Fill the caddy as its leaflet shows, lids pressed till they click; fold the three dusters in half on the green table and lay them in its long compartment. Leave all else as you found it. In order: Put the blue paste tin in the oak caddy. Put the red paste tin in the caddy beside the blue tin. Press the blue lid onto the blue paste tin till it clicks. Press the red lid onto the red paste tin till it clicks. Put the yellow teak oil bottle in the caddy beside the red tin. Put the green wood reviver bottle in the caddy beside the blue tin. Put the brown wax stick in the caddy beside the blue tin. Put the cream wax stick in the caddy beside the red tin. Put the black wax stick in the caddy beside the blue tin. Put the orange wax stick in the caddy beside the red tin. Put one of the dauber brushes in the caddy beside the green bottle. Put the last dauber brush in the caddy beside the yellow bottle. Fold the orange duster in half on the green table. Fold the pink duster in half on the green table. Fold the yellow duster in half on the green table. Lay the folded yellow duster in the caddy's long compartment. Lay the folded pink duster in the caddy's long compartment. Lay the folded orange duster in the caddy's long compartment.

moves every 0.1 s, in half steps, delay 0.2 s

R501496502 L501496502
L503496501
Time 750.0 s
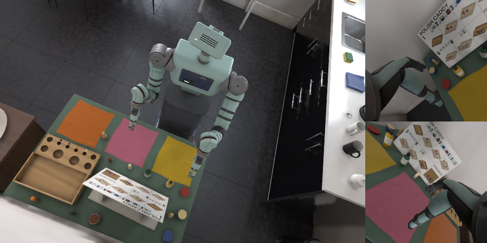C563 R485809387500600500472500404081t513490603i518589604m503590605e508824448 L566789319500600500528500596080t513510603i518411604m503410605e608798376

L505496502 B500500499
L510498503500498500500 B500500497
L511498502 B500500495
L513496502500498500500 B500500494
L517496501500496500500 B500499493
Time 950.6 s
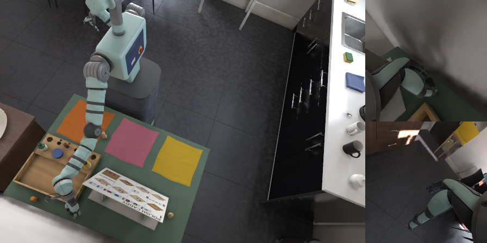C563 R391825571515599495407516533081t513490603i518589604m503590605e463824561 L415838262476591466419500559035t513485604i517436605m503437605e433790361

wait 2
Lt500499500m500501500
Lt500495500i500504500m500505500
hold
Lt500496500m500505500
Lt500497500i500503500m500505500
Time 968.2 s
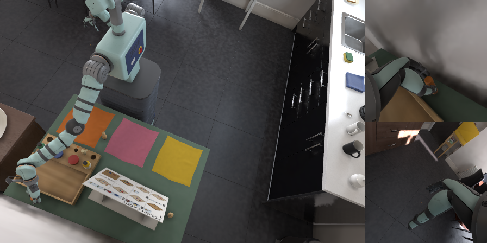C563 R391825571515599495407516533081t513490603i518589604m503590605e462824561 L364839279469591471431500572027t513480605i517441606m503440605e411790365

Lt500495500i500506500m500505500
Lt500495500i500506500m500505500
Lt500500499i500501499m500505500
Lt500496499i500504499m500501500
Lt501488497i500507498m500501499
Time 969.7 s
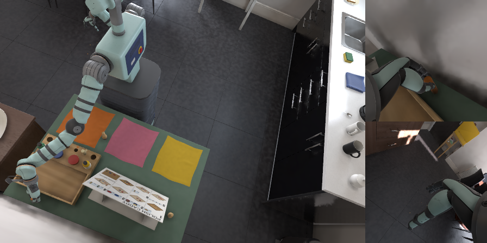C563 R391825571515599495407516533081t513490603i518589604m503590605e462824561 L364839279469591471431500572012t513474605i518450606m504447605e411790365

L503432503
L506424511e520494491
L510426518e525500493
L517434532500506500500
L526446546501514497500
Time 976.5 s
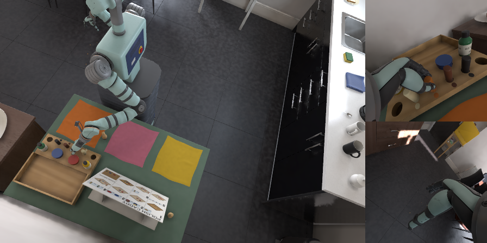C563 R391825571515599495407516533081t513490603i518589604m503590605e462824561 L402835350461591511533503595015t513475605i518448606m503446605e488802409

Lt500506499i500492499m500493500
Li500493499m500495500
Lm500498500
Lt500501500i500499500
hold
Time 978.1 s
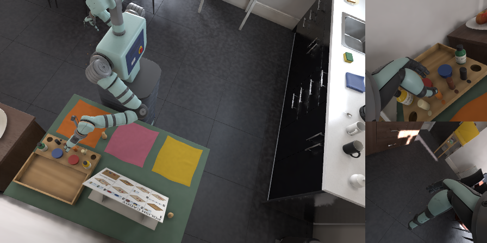C563 R391825571515599495407516533081t513490603i518589604m503590605e462824561 L401819350469594511542504591038t513486604i517435605m503435605e491792397

L494488500490522484500e485506482
L492488503490522484500e482508483
L491488503490522484500e481506481
L492488501490522484500e483498476
L494490500491520486500e485500480
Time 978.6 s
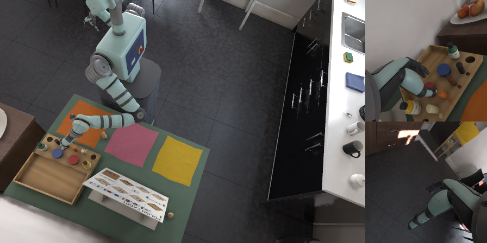C563 R391825571515599495407516533081t513490603i518589604m503590605e462824561 L399816350488599506563503578038t513486604i517435605m503435605e488790389

L494490502494516487500e483508487
L496492501495512491500e487506492
L498494501496506495500e494500494
L501496502499502496500
L501496502
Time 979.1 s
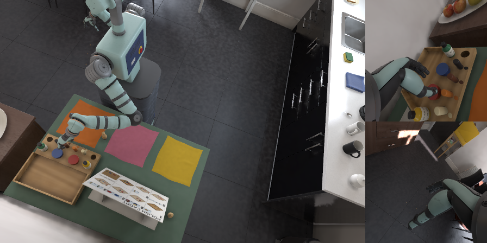C563 R391825571515599495407516533081t513490603i518589604m503590605e462824561 L398815349499600500574500567038t513486604i517435605m503435605e484791385

hold
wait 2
L498498501
L496498501 B499500500
L495496504 B498500501
L495496504 B497500501
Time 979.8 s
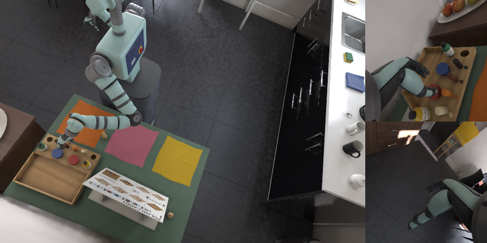C563 R391825571515599495407516533081t513490603i518589604m503590605e462824561 L398814350501600500574500567038t513486604i517435605m503435605e484790384

L493498504 B496500501
L491498505500502500500 B495500501
L487496505 B495500501
L485496505 B494500502
L484498508 B493500502
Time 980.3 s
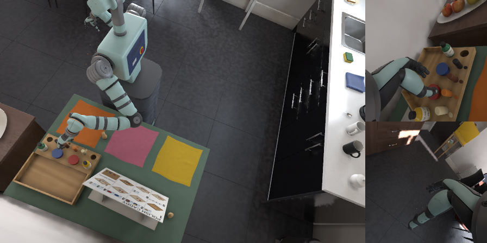C563 R392825570515599495407516532081t513490603i518589604m503590605e464824560 L398814350501600500575500567038t513486604i517435605m503435605e484791382

L484498508 B493500502
L482496508501502502500 B492500503
L478496510 B491500503
L478496510 B490500502
L476496510 B490500503
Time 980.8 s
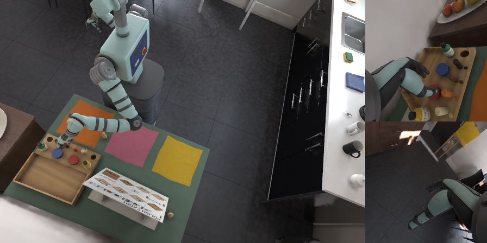C563 R396825568515599495406516531081t513490603i518589604m503590605e467824559 L398814350500600500575500567038t513486604i517435605m503435605e485791378

L474498511500502500500 B489500503
L472498512e473512488 B488499503
L472496512 B488499504
L471496514498502501500 B488500504
L469496515 B487500504
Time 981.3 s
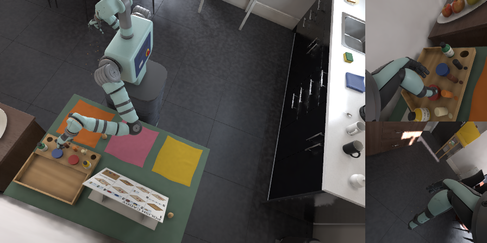C563 R400825566515599495406516530081t513490603i518589604m503590605e472824557 L398815350500600500574500567038t513486604i517435605m503435605e485793372

L467496514500502500500 B486500504
L467496514 B486500504
L467498514500502500500 B485500504
L465496514500502500500 B485500504
L463496517501502502500 B485500504
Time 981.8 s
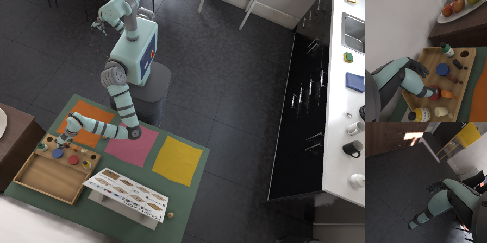C563 R406825562515599496406516529081t513490603i518589604m503590605e477824555 L397814350500600500574500567038t513486604i517435605m503435605e485794365

L463496517 B484500505
L463496515500502500500 B484500505
L463496515 B484499505
L462496517500502500500 B483499505
L462496519500504500500 B483500504
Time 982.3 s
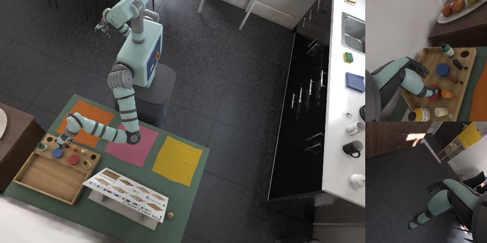C563 R413825559515599496405516527081t513490603i518589604m503590605e484824552 L397814349501600500574500567038t513486604i517435605m503435605e484795358

L462496517 B483500504
L459496516501502502500 B483500505
L459496516 B483500505
L462496517500502500500e458508500 B483500505
L462494517 B483500505
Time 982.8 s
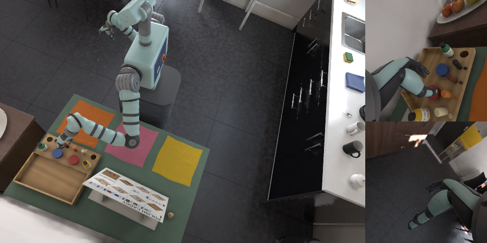C563 R420825555515599496405516526081t513490603i518589604m503590605e492824550 L397815350501600500575499567038t513486604i517435605m503435605e484795353

L462496517501502502500 B483499505
L462496517499504503500 B483499505
L462494517 B484500505
L463494517 B484500505
L463498515500502500500 B484500504
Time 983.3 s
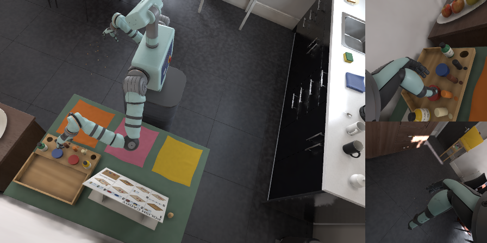C563 R428825551515599496404516524081t513490603i518589604m503590605e500824548 L397815350500600500575500566038t513486604i517435605m503435605e483796350

L463498517 B484500504
L463494517501502502500 B484500505
L465494516 B484500505
L467496515500502500500 B485500504
L469496515 B485499504
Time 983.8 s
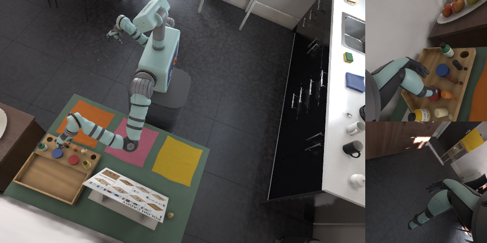C563 R435825548515599497404516522081t513490603i518589604m503590605e507824546 L397815350500600500574500567038t513486604i517435605m503435605e482796348

L467496515501502502500 B486499504
L469494515501502502500 B486500504
L470494512 B487500504
L472496512498502501500 B487500504
L473496513 B488500503
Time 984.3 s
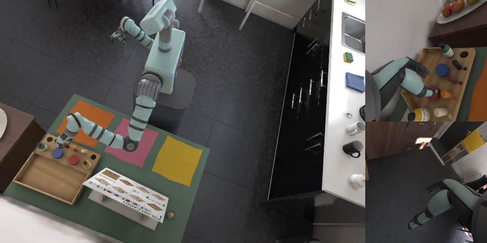C563 R441825545515599497403516520081t513490603i518589604m503590605e514824544 L397815350501600500574499567038t513486604i517435605m503435605e482795348

L475496513501502502500 B488500503
L477496512 B489500503
L479496512 B490500503
L478494510500502500500 B490500503
L480496509 B491500503
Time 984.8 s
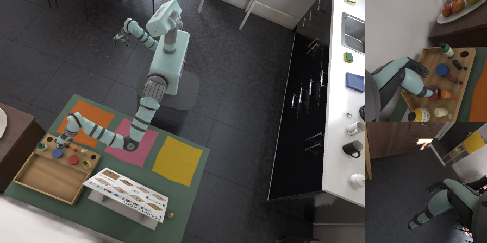C563 R447825543515599497403516519081t513490603i518589604m503590605e519824542 L397815350501600500575500567038t513486604i517435605m503435605e483795349

L482496508 B492500503
L484496510 B492500502
L486496509501502502500 B493500502
L487496506 B494500502
L489496506 B494500501
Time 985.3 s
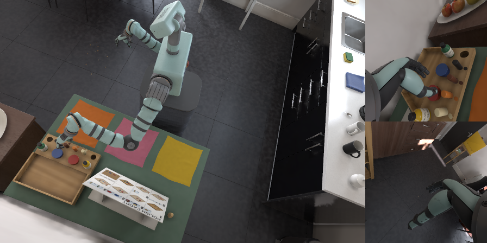C563 R451825541515599497403516518081t513490603i518589604m503590605e523824541 L397814350501600500575499567038t513486604i517435605m503435605e483794349

L492496507 B495500501
L494496506 B497500501
L495498504 B497500501
L497498503
L499494503 B499500500
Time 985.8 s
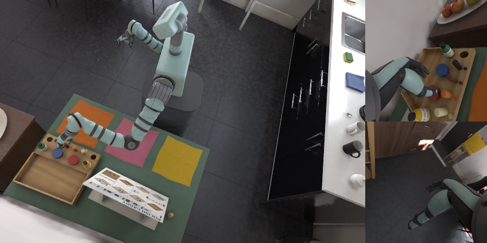C563 R453825540515599497403516518081t513490603i518589604m503590605e526824541 L397814350500600500575500567038t513486604i517435605m503435605e484794350

hold
hold
L511496507500502500500
L523498513500504500500
L542498524500508500500
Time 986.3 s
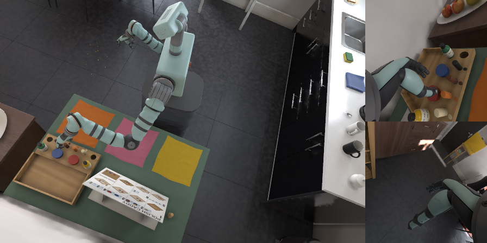C563 R454825540515599497403516518081t513490603i518589604m503590605e526824541 L397814350500600500575500566038t513486604i517435605m503435605e484794350

L558500535500510500500
L564500539500512500500
L566500539500512500500
L565502537499512498500
L564502537499512498500
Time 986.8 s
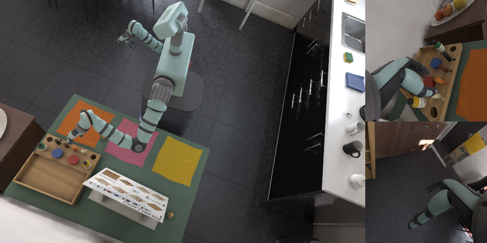C563 R454825540515599497403516518081t513490603i518589604m503590605e526824541 L408815357499600500580500561038t513486604i517435605m503435605e493797348

L564504539502512499500
L564506539502512499500
L564512537499512498500
L560520534499512498500
L552528529501510497500
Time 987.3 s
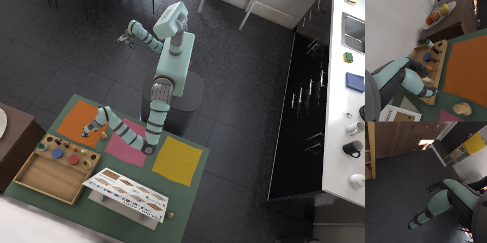C563 R454825540515599497403516518081t513490603i518589604m503590605e526824541 L427817369499600500587501550038t513486604i517435605m503435605e507800347

L539530522502506499500
L526522514500504500500
L518512509
hold
L503500501
